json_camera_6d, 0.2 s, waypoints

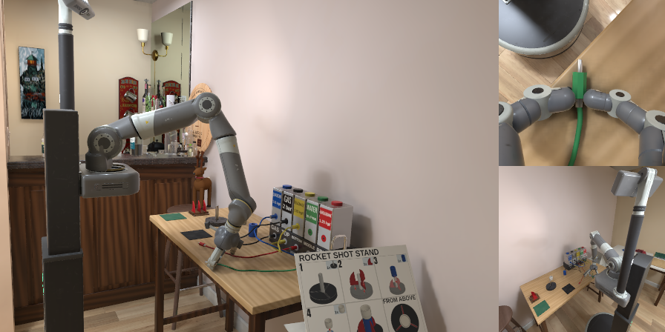R -139 386 1524, -41 84 35, 32 -23 92, 8, tips 0 -19 158, 30 110 169, 0 12 160, -30 122 159. Base. Camera 622, 5 -99 -15
{"arm": {"position": [-0.139, 0.386, 1.524], "rotation": [-0.855, -0.487, 0.178, 0.320, -0.226, 0.920], "gripper": 0.008, "thumb": [0.000, -0.019, 0.158], "index": [0.030, 0.110, 0.169], "middle": [0.000, 0.012, 0.160], "ring": [-0.030, 0.122, 0.159]}, "base": [0.000, 0.000, 0.000]}

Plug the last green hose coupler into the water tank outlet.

{"arm": {"position": [-0.141, 0.372, 1.505], "rotation": [-0.834, -0.520, 0.186, 0.340, -0.218, 0.915], "gripper": 0.000, "thumb": [0.000, 0.001, 0.146], "index": [0.030, 0.105, 0.172], "middle": [0.000, -0.018, 0.139], "ring": [-0.030, 0.114, 0.165]}, "base": [0.000, 0.000, 0.000]}
